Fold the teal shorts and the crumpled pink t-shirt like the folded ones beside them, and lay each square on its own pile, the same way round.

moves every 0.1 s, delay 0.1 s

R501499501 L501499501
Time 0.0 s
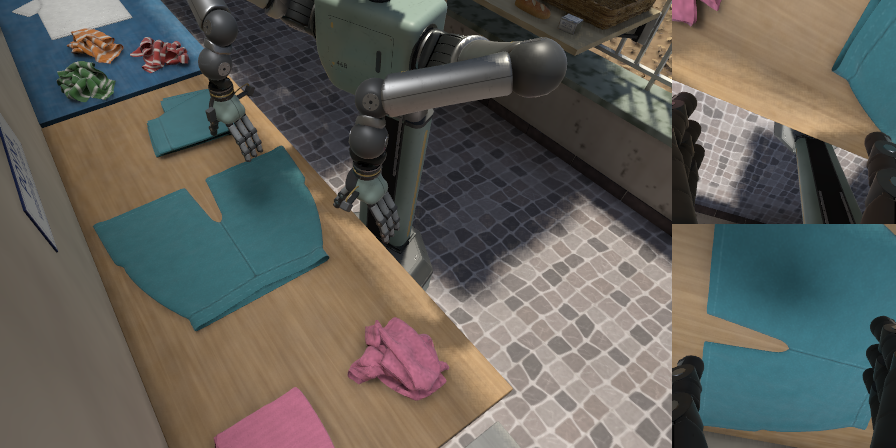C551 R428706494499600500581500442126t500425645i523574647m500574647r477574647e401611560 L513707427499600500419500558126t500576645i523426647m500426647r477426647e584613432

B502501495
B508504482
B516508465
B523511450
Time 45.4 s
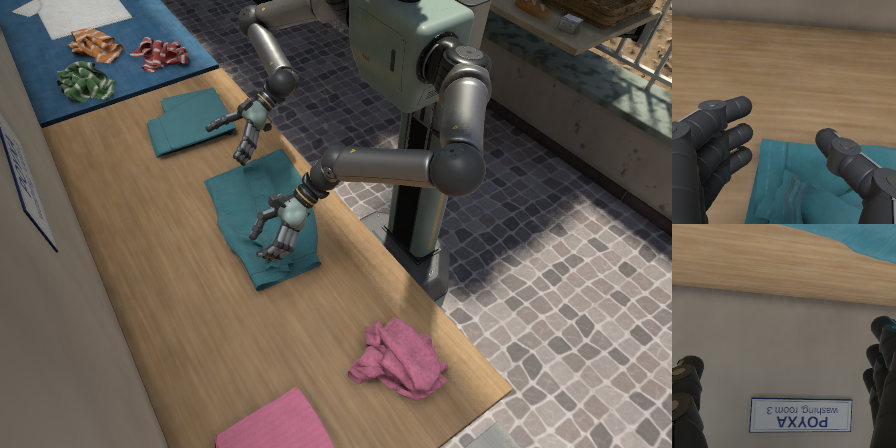C551 R418718505431542442569516429126t500425645i523574647m500574647r477574647e430687619 L451728423432557455445500584050t500535645i523467647m500467647r477467647e555651408

R502488453504477519500e490484487
R504493453505475519500e489479487
R506500456508474517500e489478485
R507508460511473515500e490476485
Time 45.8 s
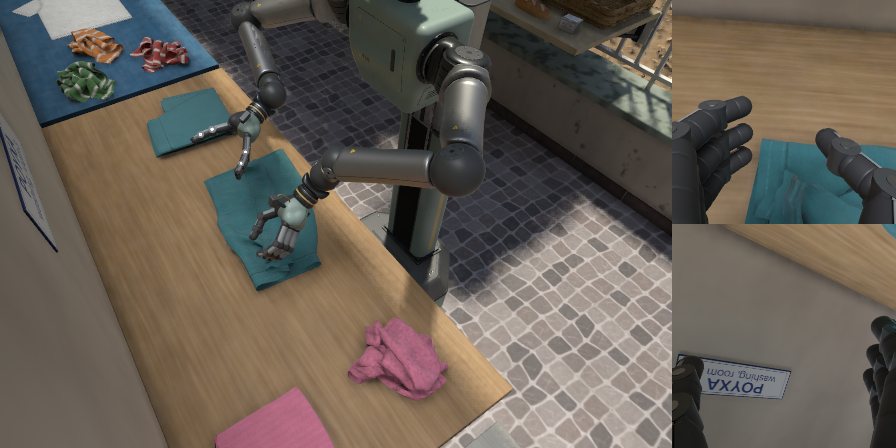C551 R418712484443527423580541455126t500425645i523574647m500574647r477574647e426681612 L451728423432557455445500584050t500535645i523467647m500467647r477467647e555651408

R506515467514472512500e490472484
R504522476518473510500e491471482
R501527486522475507500e492470480
R496528496524477505500e493467479
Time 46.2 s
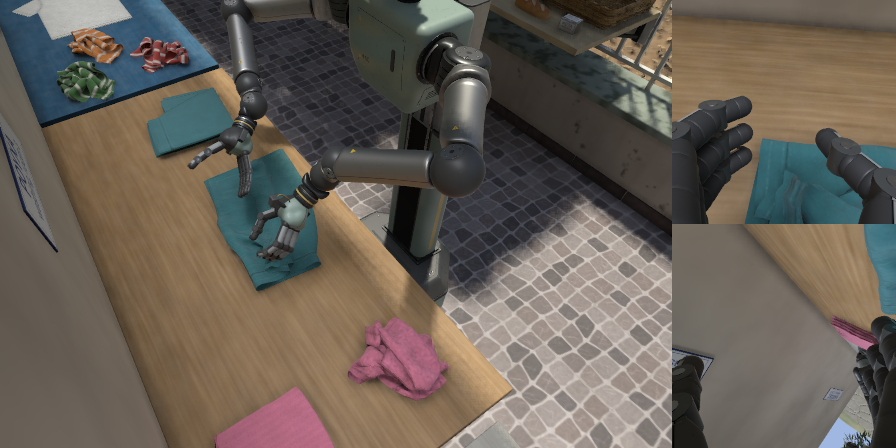C551 R421719469470535411579562498126t500425645i523574647m500574647r477574646e422670605 L451728423432557455445500584050t500535645i523467647m500467647r477467647e555651408

R492527507527481502500e494465477
R487523517529485501500e497464474
R484517526529489500500e499464475
R480508532529493498500e501464475
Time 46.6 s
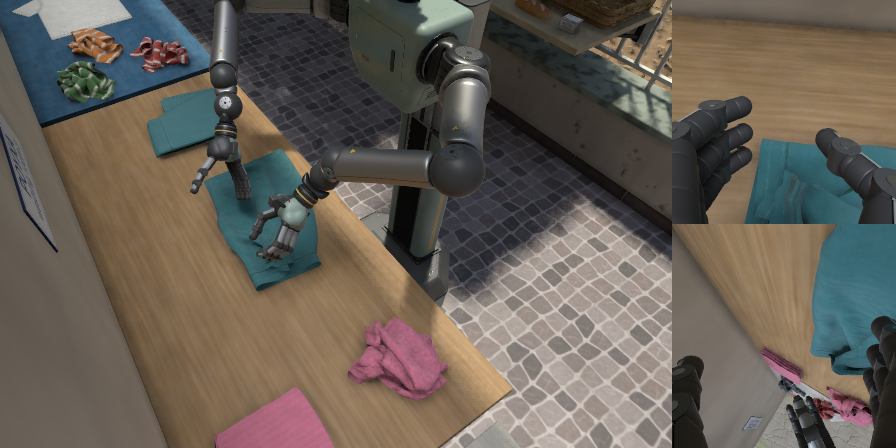C551 R416732472494570429569555548126t500425645i523574647m500574647r477574646e419652594 L451728423432557455445500584050t500535645i523467647m500467647r477467647e555651408

R478499537529497498500e504462473
R478490540527500498500e506464475
R479482541525504497500e508466477
R482475538522507497500e509468478
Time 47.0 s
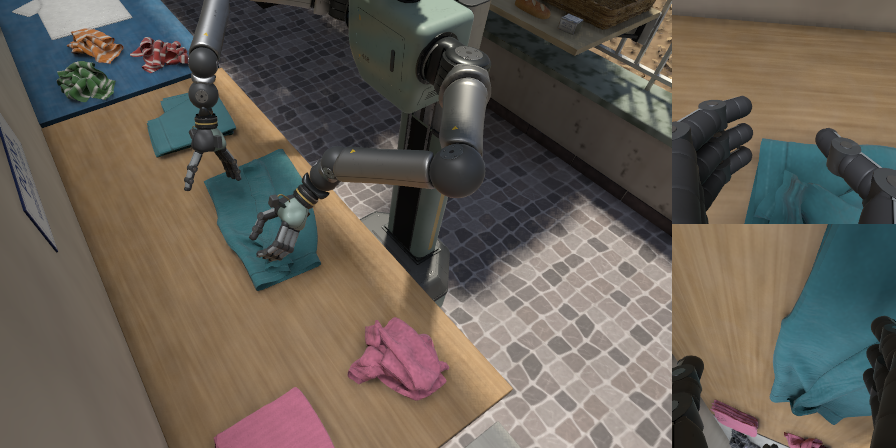C551 R408732487498591458567532567126t500425645i523574647m500574647r477574646e421640587 L451728423432558455445500584050t500535645i523467647m500467647r477467647e555651408

R485472535520508498500e510471479
R489471532517508498500
R493472526514508498500
R495475521511508498500
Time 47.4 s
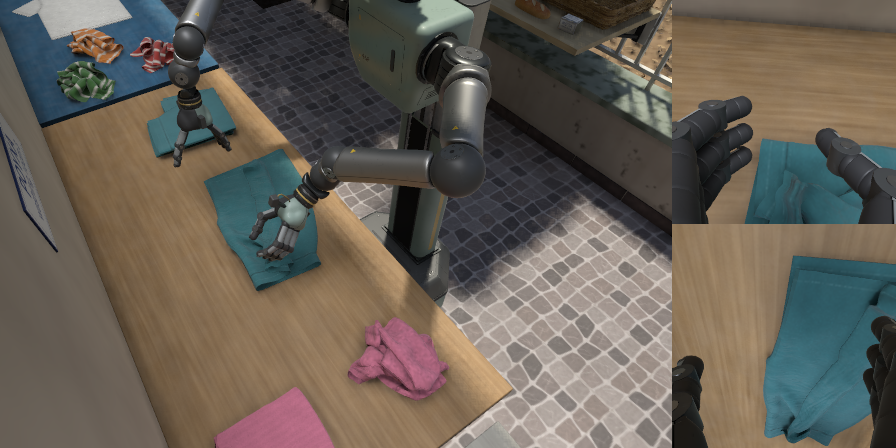C551 R400721503499599486576510564126t500425645i523574647m500574647r477574646e425627581 L451728423432557455445500584050t500535645i523467647m500467647r477467647e555651408

R497480516508507499500
R499485512505505499500
R501491507503502500500
hold
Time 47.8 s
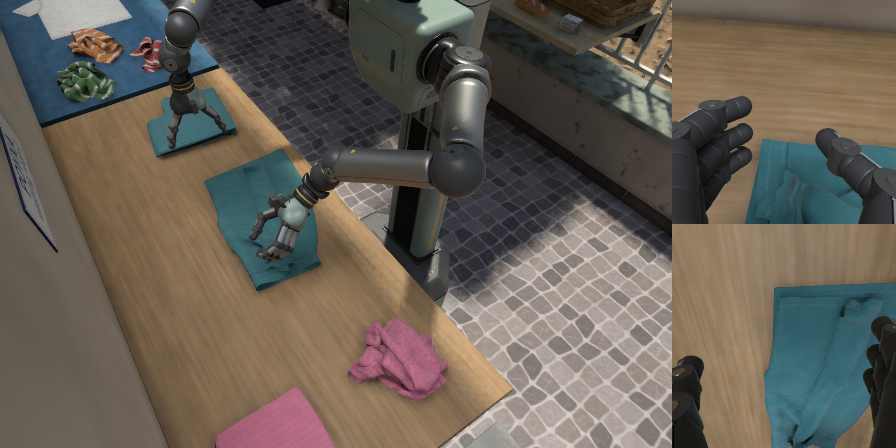C551 R399712510500600499582501557126t500425645i523574647m500574647r477574646e427621578 L451728423432557455445500584050t500535645i523467647m500467647r477467647e555651408

hold
hold
hold
R500499501
hold
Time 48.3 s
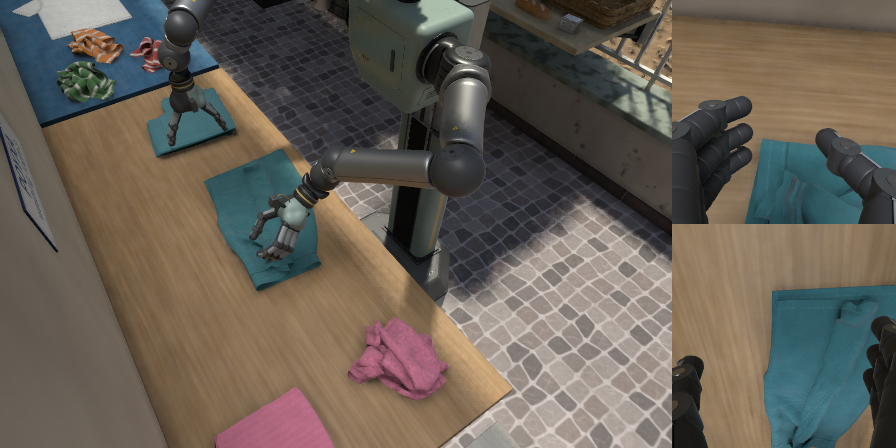C551 R398711510500600500583500556126t500425645i523574647m500574647r477574646e428621578 L451728423432557455445500584050t500535645i523467647m500467647r477467647e555651408

hold
R501500500
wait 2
R501501501t500502500i500498500m500498500r500498500 L500499501502498500500t500498500i500502500m500502500r500502500
R501503501t500505500i500495500m500495500r500494500 L499499501504496499500t500495500i500506500m500505500r500505500
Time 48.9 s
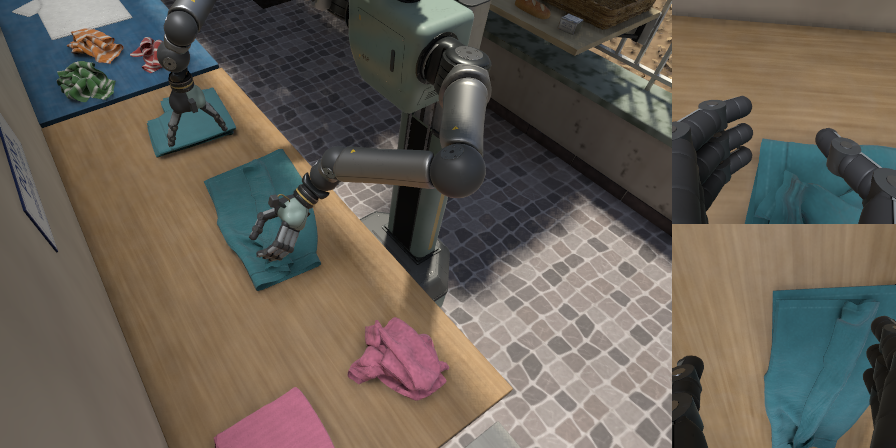C551 R398711510500600500583500556126t500425645i523574647m500574647r477574646e428621577 L451728423432557455445500584050t500535645i523467647m500467647r477467647e555651408

R501505500t500508500i500492500m500492500r500492500 L498499501505494499500t500495500m500505500r500505500
R501506500t500510500i500490500m500490500r500490500 L498499500506493499500t500495500i500506500m500506500r500506500
R501506500t500510500i500490500m500490500r500490500 L499499500507493499500t500497499i500502499m500502499r500502499
R501506500t500508500i500489500m500490500r500489500 L499499500507492499500t500487496i500507498m500507498r500507498
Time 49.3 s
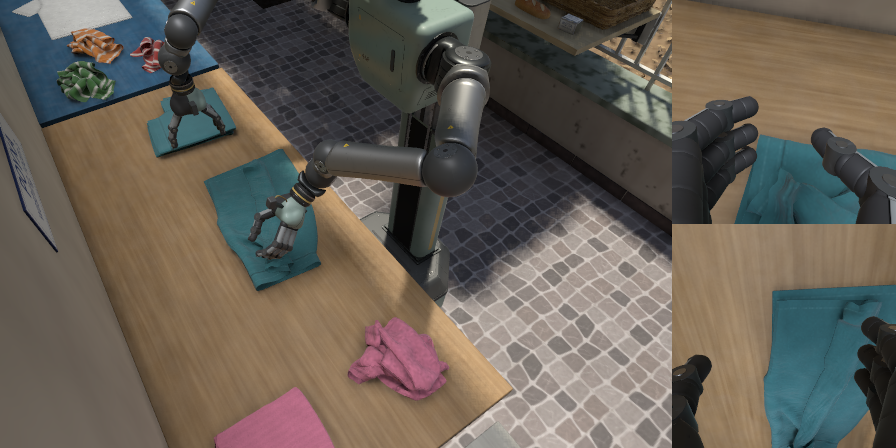C551 R398714510500600500583500556115t500432645i523565647m500565647r477565647e427622577 L451728422436562454439495579041t500531645i523472647m500472647r477471647e551651409

R502507499t500507500i500489500m500490500r500489500 L499499500507491498500t500497500i500501500m500501500r500502500
R502508499t500506500i500489500m500489500r500489500 L498499500508491498500t500493499i500504500m500504500r500504500
R501509500500501500500t500506499i500489500m500489500r500489500 L498500500509490498500t500503502i500499501m500498501r500499501
R501509500t500507499i500489500m500489500r500489500 L498501500509490498500t500503501i500499500
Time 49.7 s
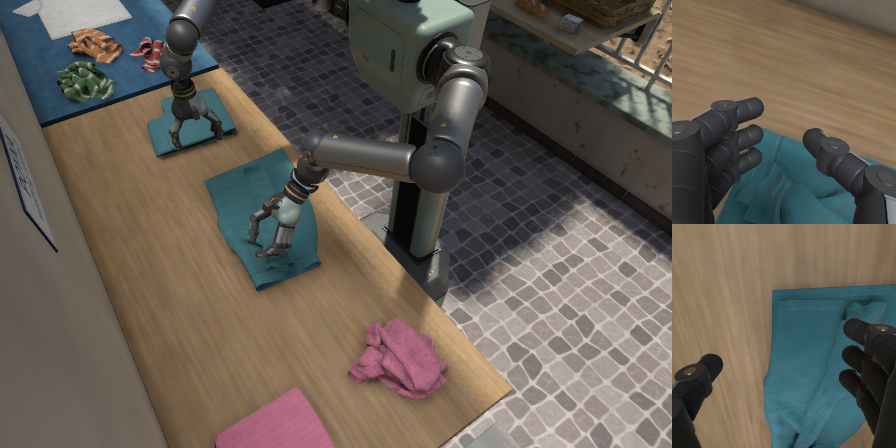C551 R399717509500600500583500556094t500441646i523552647m500553647r477552647e427624576 L450728422443568454429487569031t500524644i523476646m500476646r477475646e546651410

R501510499t500508499i500489500m500489500r500488500e500504493 L498501500509489498500
R502510499t500509500i500489500m500489500r500488500 L498501500510489498500m500499500
R502510499t500510500i500488500m500489500r500488500 L498501500511489498500
R502511498t500510500i500488500m500488500r500488500 L497501500511488498500
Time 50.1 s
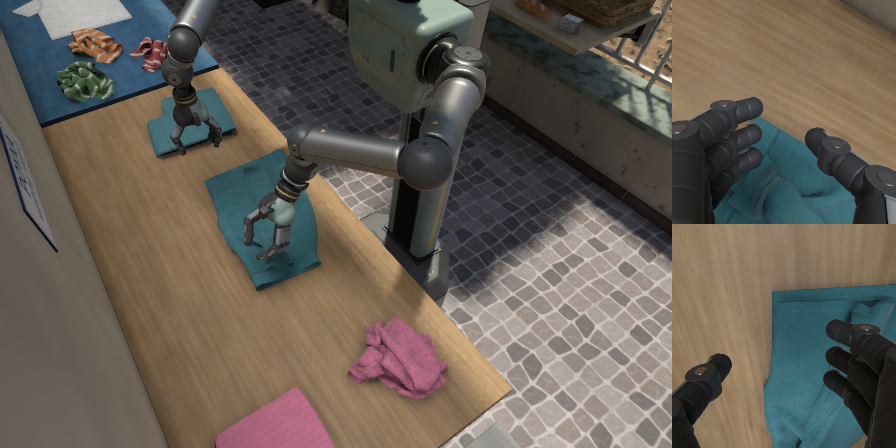C551 R399722509500600500583500556073t500449645i523539647m500540647r477538647e426625575 L449729422452576456419480555034t500526645i523475646m500475647r477475647e540651412

R501511498t500510500i500493500m500489500r500495500 L498502499511488498500
R501511499t500510500i500495500m500494500r500495500 L498503499511488498500
R502511499t500511500i500496500m500496500r500497500 L498503499511487498500
R502511499t500512500 L497503500512487498500
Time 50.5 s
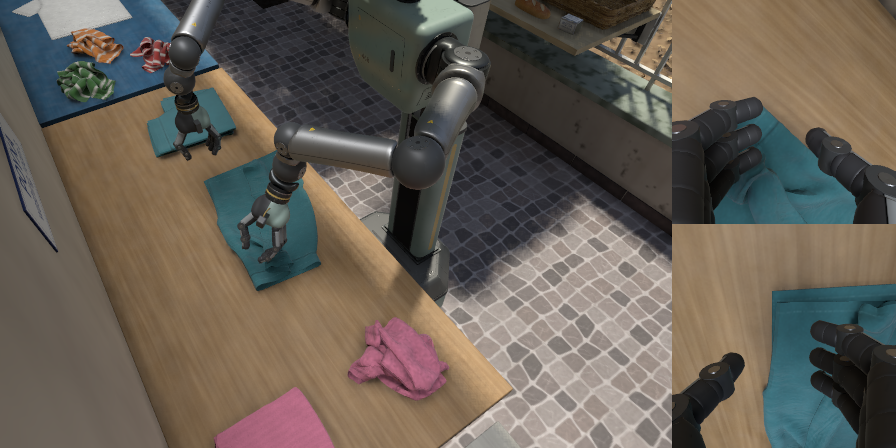C551 R399727508500600500583500556050t500460645i523529647m500527647r477529647e426628573 L448731421462585463410475535034t500527645i523475646m500474647r477475647e537651414

R501511499t500503499i500497499m500497499r500497499 L498504499512488498500e490495505
R501512499t500513497i500492498m500492498r500492498 L498504499512487498500e491493505
R501511499t500502500i500499500m500500499r500499500 L499503499511487498500e493496504
R501511499t500503500i500499500m500501500r500499500 L499505499511488498500
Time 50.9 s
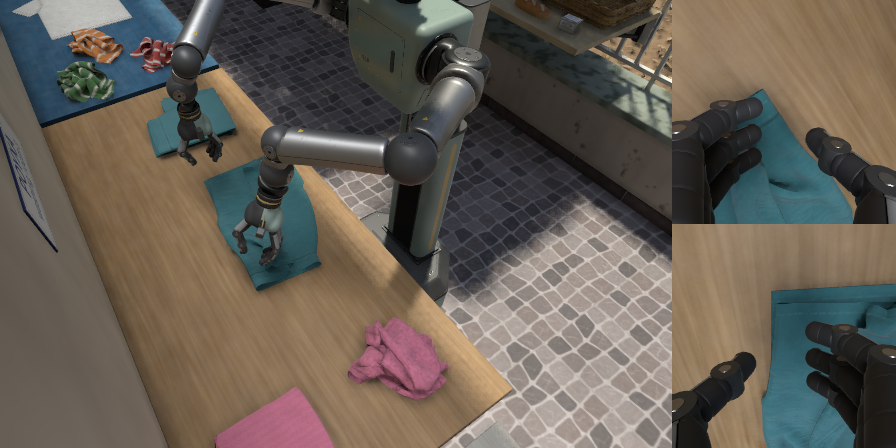C551 R399733507500600500583500556033t500472644i523523646m500522646r477522646e425632572 L447733421472592473404473509034t500527645i523475646m500474647r477475647e533649416

R502512499t500500501i500503501m500504501r500503501 L499505499511488498500
R502511498 L499505499511488498500
R502510499 L499505499509488497500
R502510499 L499507499507488496500e486501508
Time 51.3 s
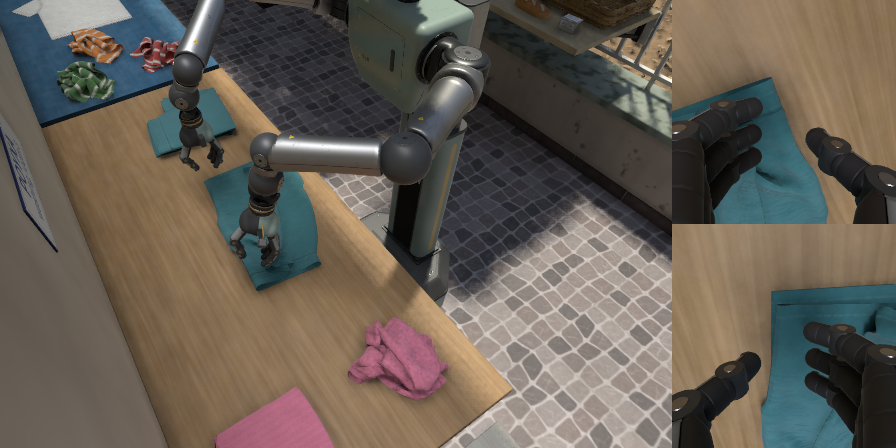C551 R399737506500600500583500556035t500472645i523524647m500525647r477524646e424635570 L446736420478596483404476489034t500527645i523475646m500474647r477475647e531651416

R501509499i500501500r500501500 L499508500506488495500e482497511
R501509500 L499509499505488495500e480496513
R501509500 L499509500505488495500e481497513
R501508499 L499510500504489496500e482497513
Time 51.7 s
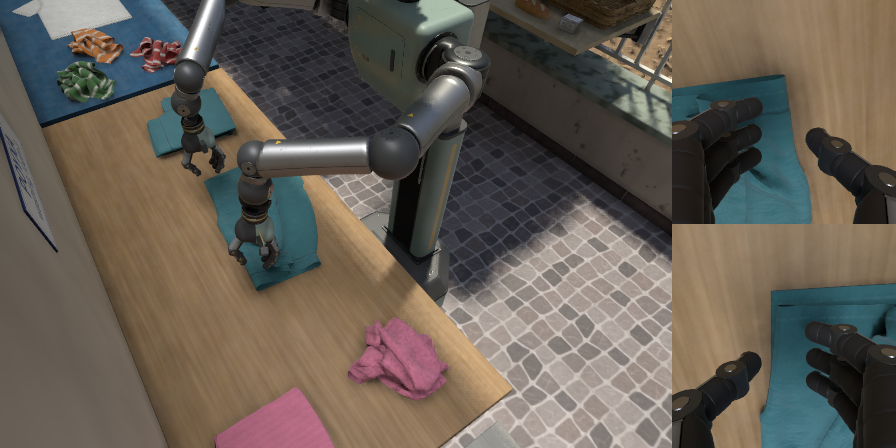C551 R400742505500600500583500556035t500473645i523525647m500525647r477525647e424637569 L445740420487599490406485469034t500527645i523475646m500474647r477475647e525650420

R501507499 L500510499504490496500e484500512
R502507500 L501510499504491496500e484505512
R502506500 L500509499504492496500
R501505499 L500508500503492497500
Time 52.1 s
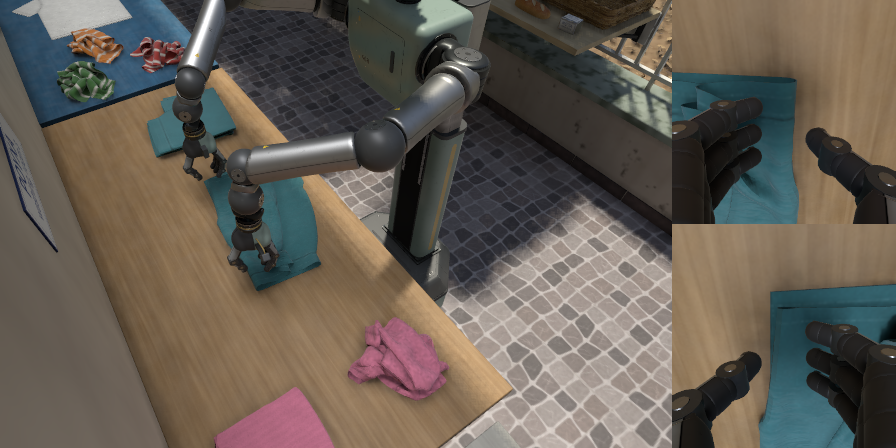C551 R400746504500600500583500556035t500473645i523525647m500525647r477525647e424640568 L445745420496600496412494453034t500527645i523475646m500474647r477475647e518651425

R501505500 L501508500502493497500
R501504499 L501506501502494498500
L501503501
L501501501501499500500
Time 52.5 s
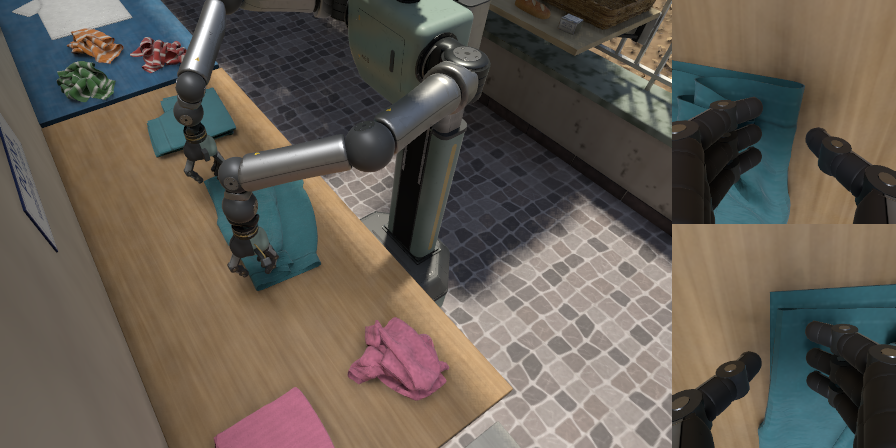C551 R400748504500600500583500556035t500473645i523525647m500525647r477525647e424641567 L445748419499600499417499445034t500527645i523475646m500474647r477475647e515653427

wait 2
R501499501
hold
R502501501 L501500501
R503503501 L501503501
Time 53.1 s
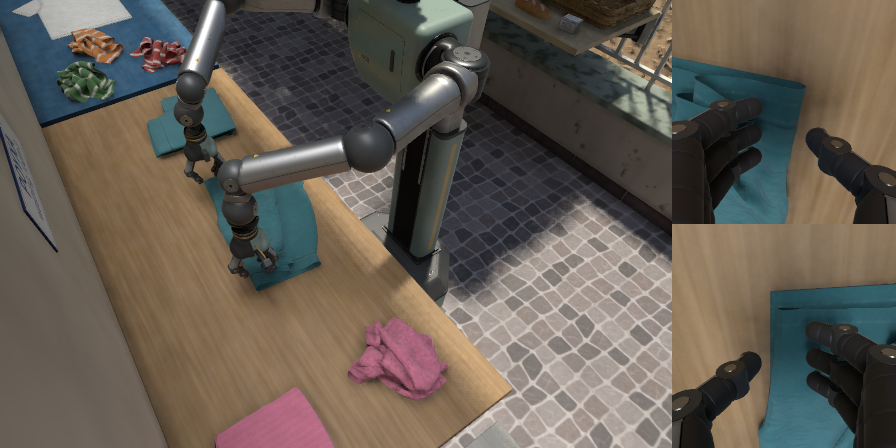C551 R400748504500600500583500556035t500473645i523525647m500525647r477525647e424641567 L445749419500600500417500444034t500527645i523475646m500474647r477475647e515654428

R505506502 L501507501
R505509502 L501509501
R505511502 L501511500
R504512501e498516499 L501512500
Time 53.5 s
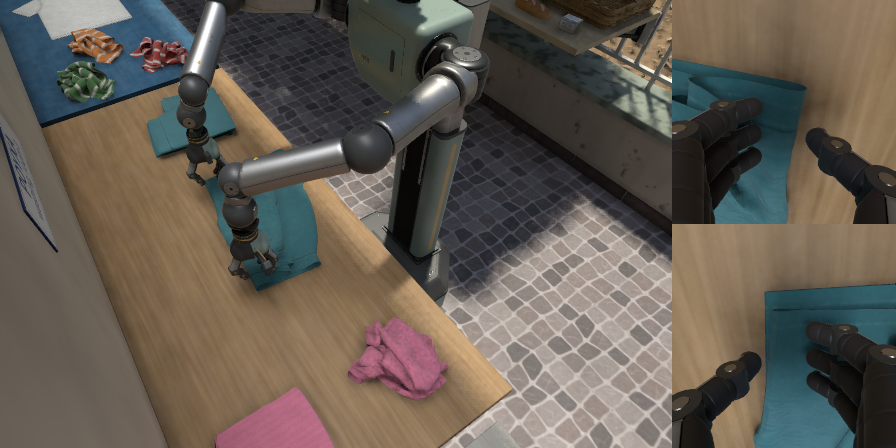C551 R401751504500600500583500556035t500473645i523525647m500525647r477525647e424643567 L444751420500600500417500444034t500527645i523475646m500474647r477475647e514655428

R502512501 L501512501
R501512502 L501510501
R501510501 L502509501
R502507500 L502508501
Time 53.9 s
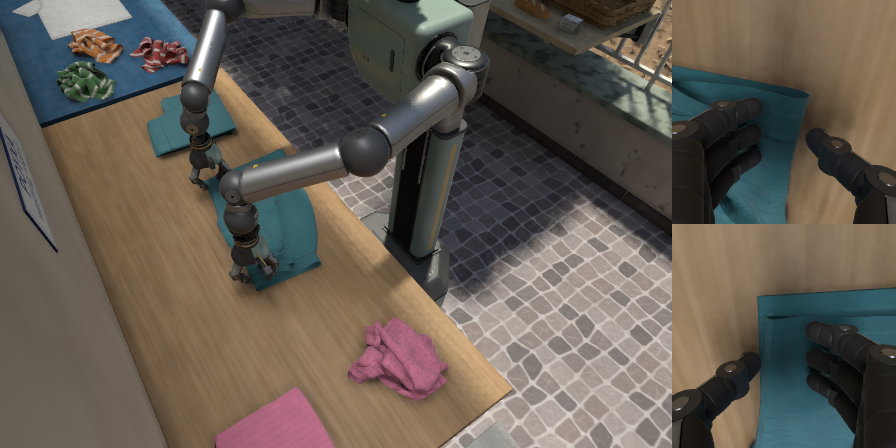C551 R402758504500600500583500556035t500473645i523526647m500525647r477525647e423649567 L444757419500600500417500444034t500527645i523475646m500475647r477475647e513659429

R502505501 L501505501
R501503501 L501503501
hold
hold
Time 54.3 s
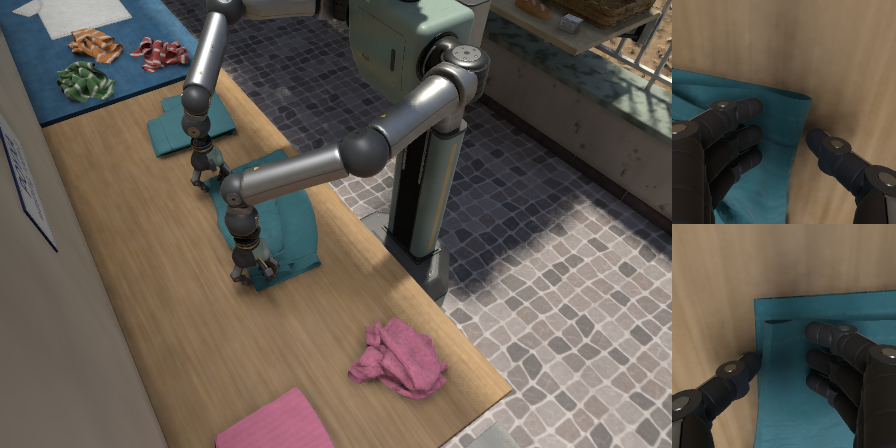C551 R402759504500600500583500556034t500473645i523525646m500525646r477525646e423649566 L444758420500600500417500444033t500527645i523475646m500475646r477475646e513660430

Lr500498500
R502503501500500500500t500503500i500497500m500497500r500497500 L502503501t500497500i500502500m500502501r500503500
R503503501t500505500i500496500m500495500r500496500 Lt500495500i500504500m500503501r500504500
R503502502i500496500r500496500 L503503502m500503501
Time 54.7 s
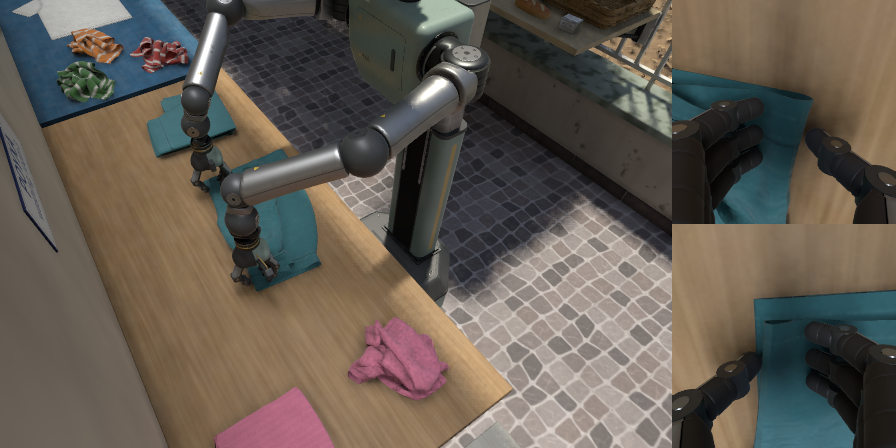C551 R402759505500600500583500556032t500474645i523524646m500524646r477524646e423650566 L445758420500600500417500444031t500526645i523476646m500477646r477477646e513660430

R503502502t500505500i500496500m500496500r500496500 L503503502t500496501i500504501m500504501r500504501
R503502502t500505500i500496500m500496500r500496500 L503503502t500496501i500504501m500504501r500504501
R503502502t500505500m500496500 L503503502t500495500i500504501m500503501r500504501
R503502502t500505500i500497501m500496501r500497501 L503503502t500494500i500505500m500504501r500505500
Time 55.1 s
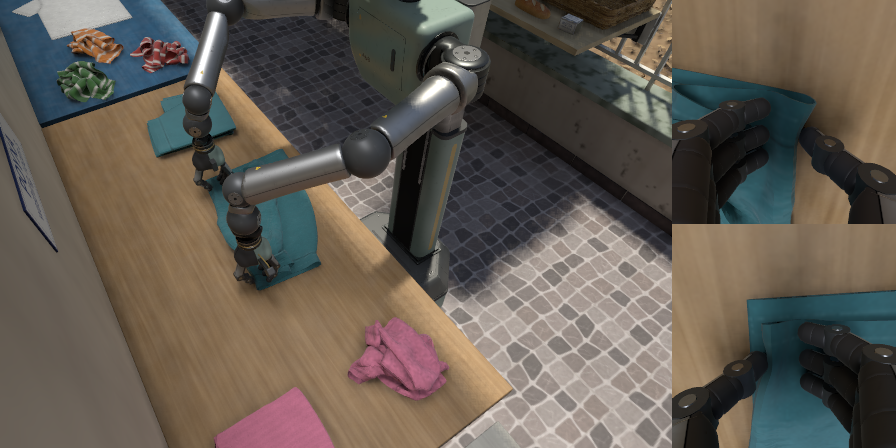C551 R403759505500600500583500556022t500479645i523519646m500519646r477519646e423649567 L446758420500600500417500444022t500521645i523481647m500481646r477482647e513659429

R503502502t500505500i500497501m500496501r500497501 L503503502t500494500i500505500m500504501r500505500
R503502502t500505500i500497501m500496501r500497501 L503503502t500494500i500505500m500504501r500505500
R503502502t500505500i500496500m500495500r500496500 L503503502t500494499i500505500m500504500r500505500
R503502502t500505500i500496500m500495500r500496500 L503503502t500493499i500505500m500504500r500505500
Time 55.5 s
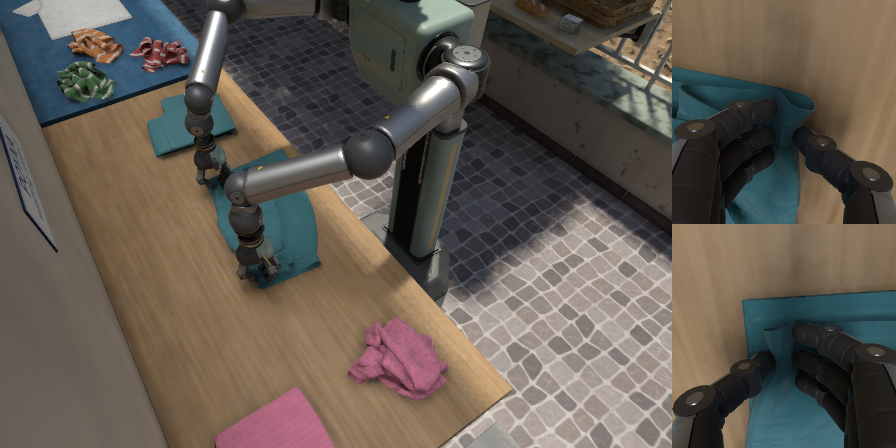C551 R404759506500600500583500556012t500484645i523515646m500514647r477515646e423649568 L447758421500600500417500444012t500516646i523486647m500486646r477487647e515659428

R503503502t500505500i500496500m500495500r500496500 L504504502t500498499i500505500m500505500r500505500
R503502502t500506500i500496501m500495500r500496501 Li500506500r500505500
Rt500501500i500496501m500499500r500496501 Li500506500m500505500r500505500
Rt500501499i500496500r500495500 Li500506499m500499500r500505500
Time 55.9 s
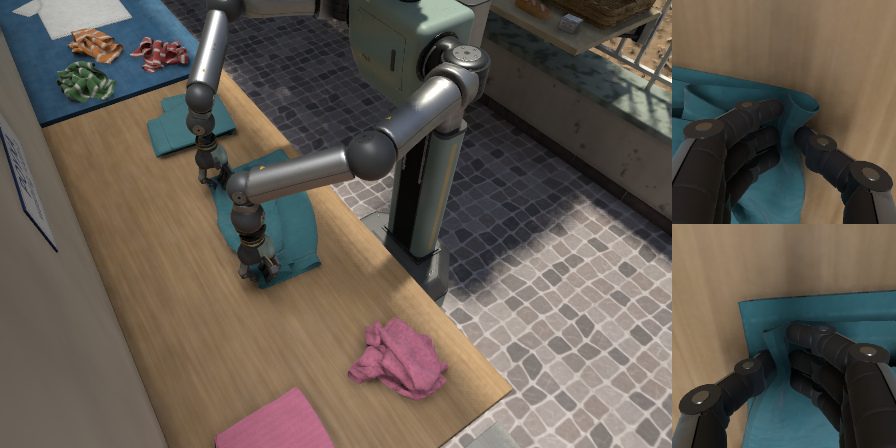C551 R405758506500600500583500556008t500486646i523510647m500512647r477510647e422649569 L447758422500600500417500444010t500517646i523492647m500489647r477492647e516659427

R501503500i500495500r500494500 Lt500497499i500507499m500499500r500506500
Ri500494500r500494500 Li500507499r500506500
Rr500494500 Lr500504500
Ri500494500r500499499 Lt500485494i500505497m500505499r500506497
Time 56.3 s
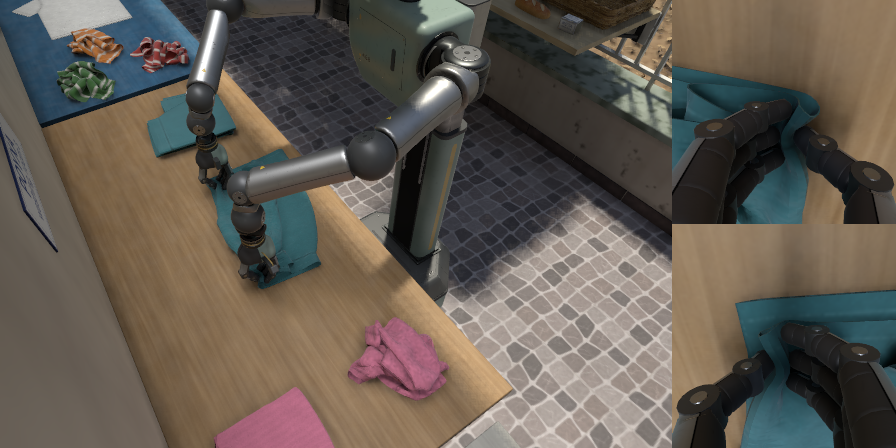C551 R405758506500600500583500556009t500485646i523506647m500511647r477507648e422649569 L447758422499600500417500444010t500517646i523497647m500489646r477496647e516659427

Rt500504499i500498499m500499500r500497499 Lt500473487i500511494m500512496r500512493
Rt500515493i500493496m500493497r500492496 Lt500467480i500515491m500516493r500517491
Rt500527486i500487493m500487495r500485493 Lt500471482r500514492
Rt500533479i500484491m500483492r500482490 Lr500511494
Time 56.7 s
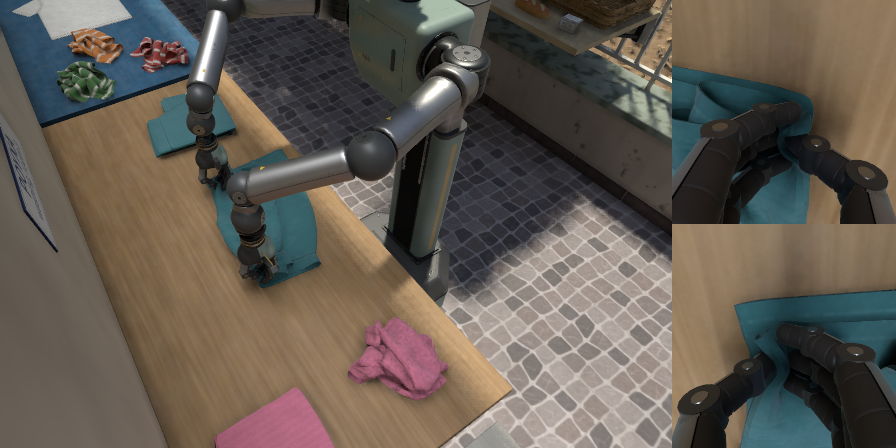C551 R405759506500600500583500556005t500487645i523502645m500510646r477503646e422649569 L447759422499600500417500444002t500510644i523505643m500490645r477503643e516659427

Rt500529481i500487493r500486492 Li500507496
Rt500527482r500489494
Ri500492496
Rt500526484
hold
R501499502 L503500501
R502495502 L503495501
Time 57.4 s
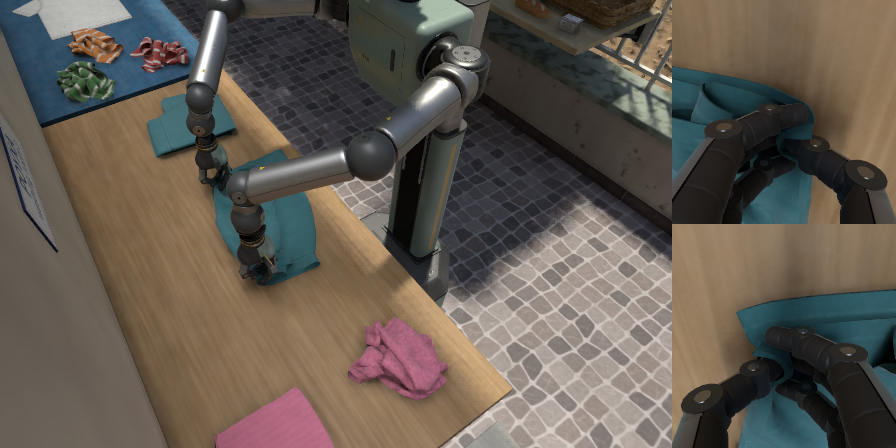C551 R405759506500600500583500556002t500492643i523496643m500512646r477498643e422649569 L447759422499600500417500444002t500509643i523508641m500489645r477505643e516659427

R502489502 L503490501
R502483502 L504484501i500504498m500519493
R503480502 L505480502m500520492
R503478502i500493496m500479492 L504477502e501482500
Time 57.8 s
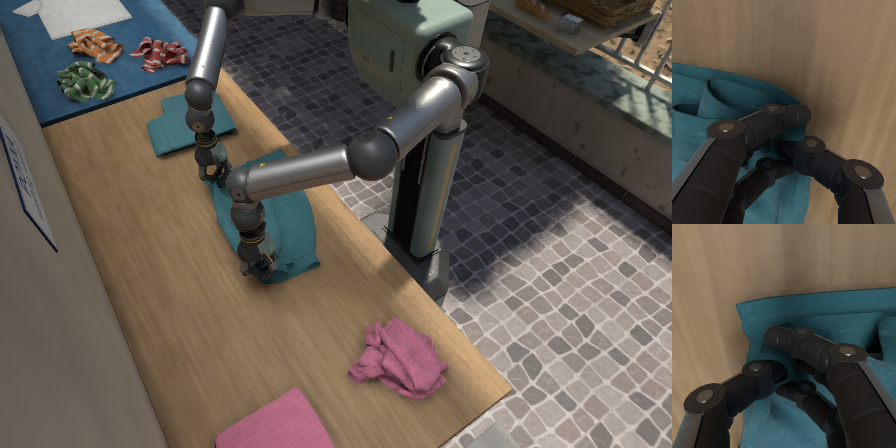C551 R405755507500600500583500556001t500495642i523495642m500513647r477496642e422647571 L448755422500600500417500444001t500505641i523510640m500487647r477507641e517657426

R503476502 L504476502t500479486m500522491e500479501
R502476502m500478491 L505475502i500502499r500507497e501480501
R502475501 L505475503e501481501
R503477502 L506477503e500483502
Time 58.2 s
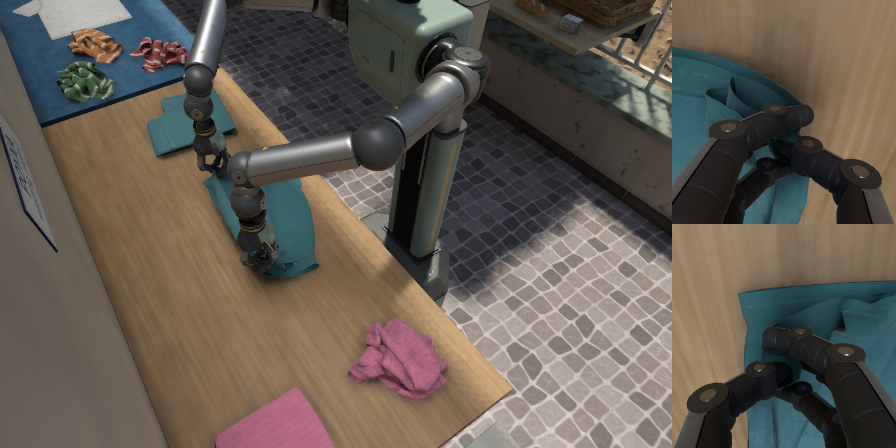C551 R406744507500600500583500556000t500497641i523494642m500515648r477493641e423640574 L449744423499600500417500444000t500503640i523512639m500486647r477507642e520646424

R503477502 L505477503r500507496
R503479502r500494497 L505479503i500501500
R503482502 L505482503e500486503
R503485502 L504485502500500499500e498485505
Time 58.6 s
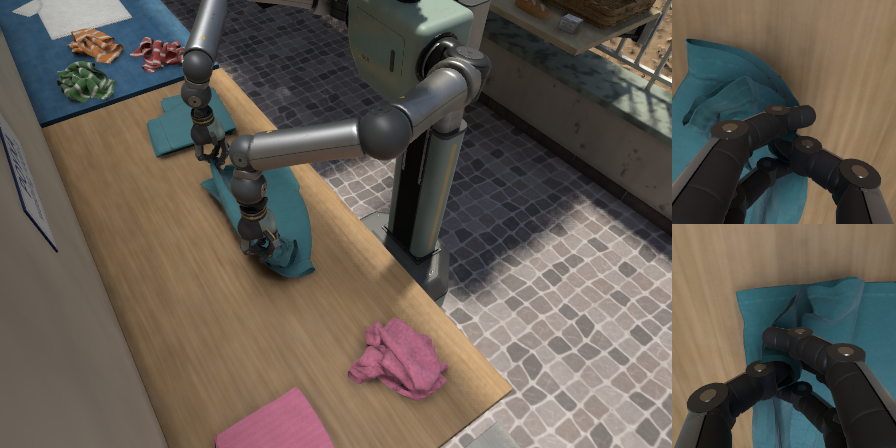C551 R407734508500600500583500556000t500497641i523494642m500515648r477493641e423635576 L451734424499600500417499444000t500502640i523513639m500486647r477507642e522639424

R502489502 L503489502r500507496e498490504
Rm500477490 L502494501
hold
hold
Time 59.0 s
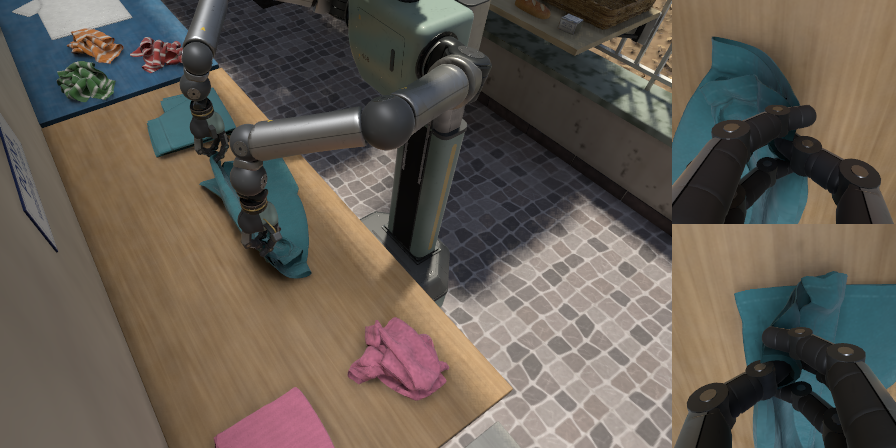C551 R408731508500600500583500556000t500497641i523494642m500515648r477493642e423633576 L452731425500600500417500444000t500502640i523513639m500486647r477507642e522636424

hold
hold
hold
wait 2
R498503499 L499503499
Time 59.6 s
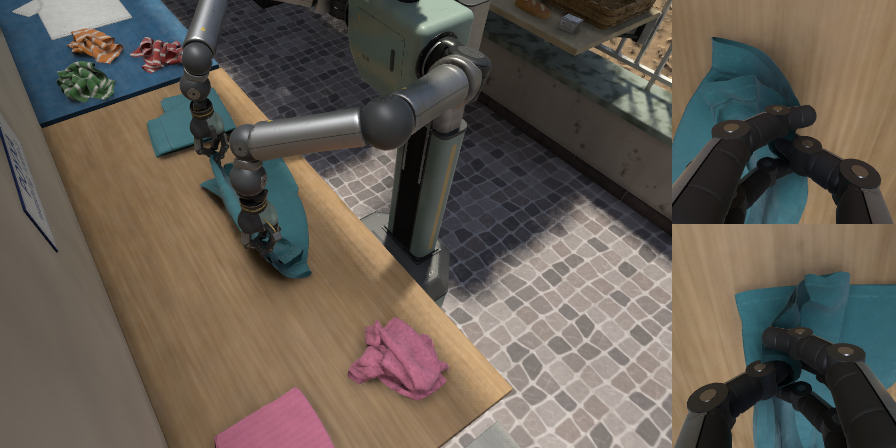C551 R407731508500600500583500556000t500497641i523494642m500515648r477493642e424633576 L452731425500600500417500444000t500502640i523513639m500486648r477507642e522636424

R496507498 L497507498
R494512497 L495511497
R493515497 L494513497
R493517497 L494515497
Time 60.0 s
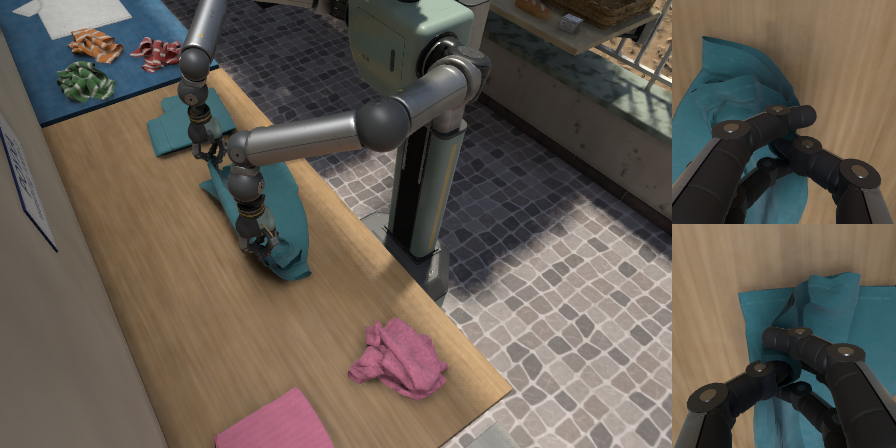C551 R405735507500600500583500556000t500497641i523494642m500515648r477493642e423635574 L450735423500600500417500444000t500502640i523513639m500486648r477507642e520638425

R493518497 L494517496
R494520498 L494518497
R494521498 L494519497
R495521498 L495519497
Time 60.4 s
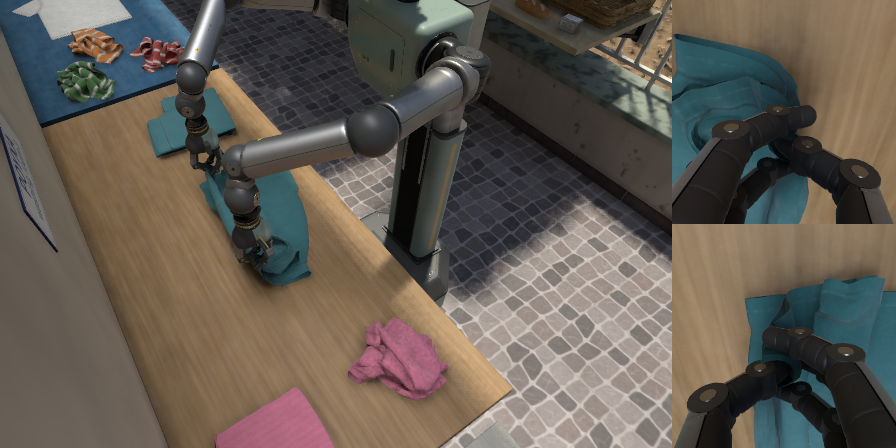C551 R402744505500600500583500556000t500497641i523494642m500515648r477493642e423640571 L447743422500600500417500444000t500502640i523513639m500486648r477507642e516643427

R496520499 L496518498
R498518499 L497516499
R499517500 L497515499m500523490
R499514501e501509493 L498513499
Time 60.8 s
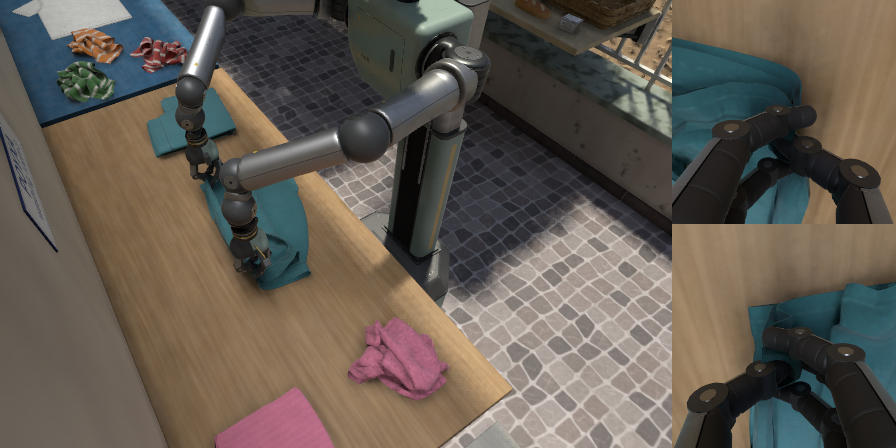C551 R400753504500600500583500556000t500498641i523494642m500515648r477492641e423646568 L444751420500600500417501444000t500502640i523513639m500485648r477508642e513649430

R499511501r500495497e501506494 L499510500
R500505501
R501501501
L501499500
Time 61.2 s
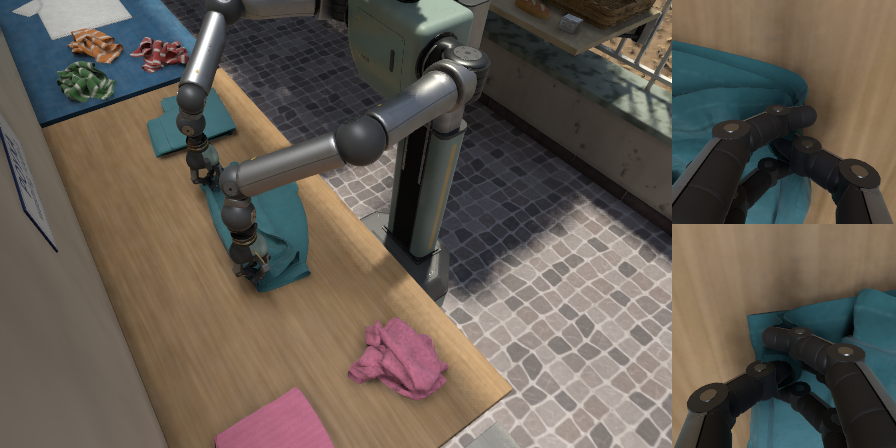C551 R399757504500600500583500556000t500498640i523494642m500515648r477492641e423649566 L443755420500600500417500444000t500502640i523513639m500485648r477508642e511652431

R501500501
hold
Rt500520487m500477491
Rt500508494i500505501m500487494r500507501
Rt500484503i500527505m500507499r500522505
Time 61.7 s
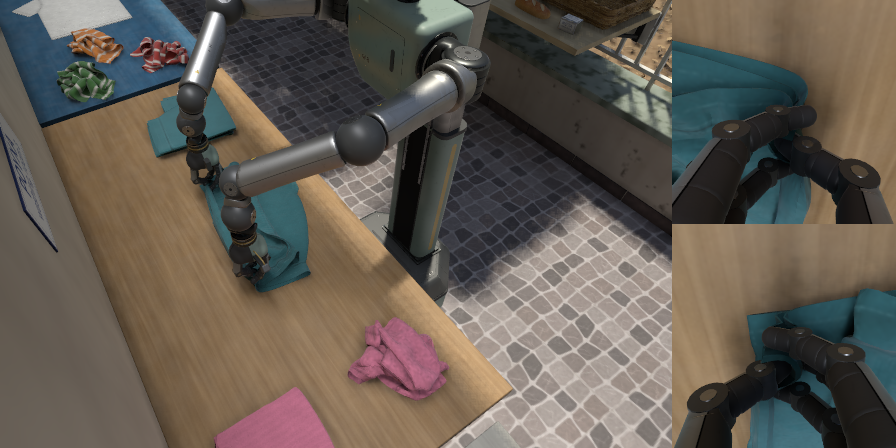C551 R399757504500600500583500556000t500498640i523494642m500515648r477492641e423649566 L443755420500600500417500444000t500502640i523513639m500485648r477508642e511652431

Rt500467505i500541505m500519499r500542506
Rt500463504i500537503m500522499r500539504
Rt500471502i500525500r500527501 Li500501500
Rt500486500i500510499m500508499
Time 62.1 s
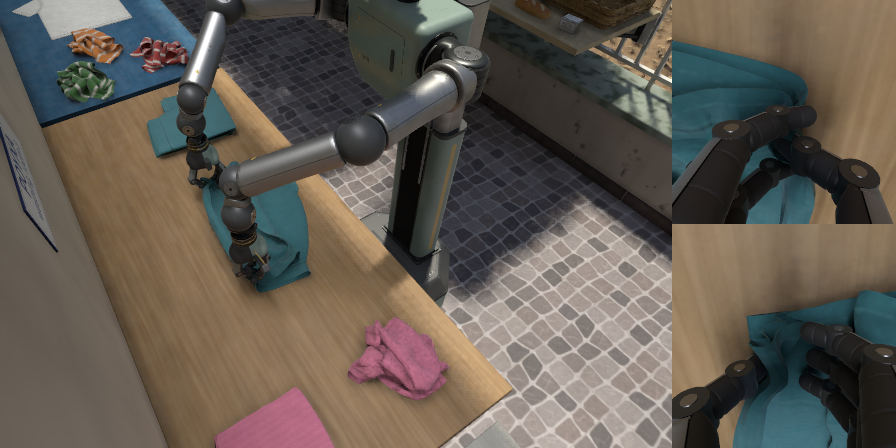C551 R399757504500600500583500556037t500475645i523527647m500529647r477525647e423649566 L443755420500600500417500444000t500502640i523513639m500485648r477510641e511652431

Rt500495500i500503500m500502500
Rr500501500
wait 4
R501497500
R501495500
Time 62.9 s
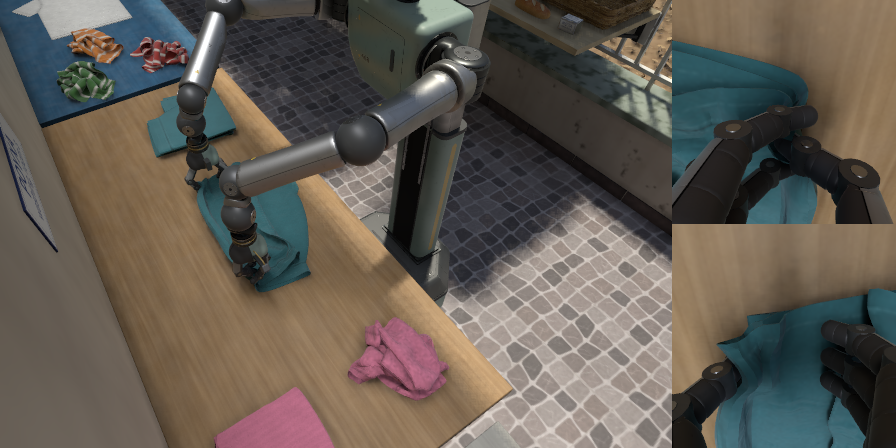C551 R399757504500600500583500556058t500461645i523537647m500537647r477537647e423649566 L443755420500600500417500444000t500501640i523514639m500485648r477510641e511652431

R501494500
R502493501
R502492500
R501492500
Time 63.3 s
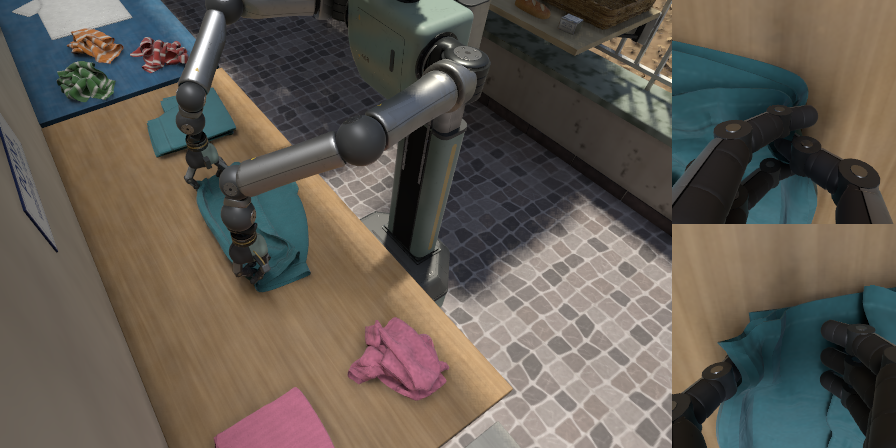C551 R399755504500600500583500556058t500461645i523537647m500537647r477537647e423647567 L443755420500600500417500444000t500501640i523514639m500485648r477510641e511652431

R501493500
R502493501
R502494501
R501495500
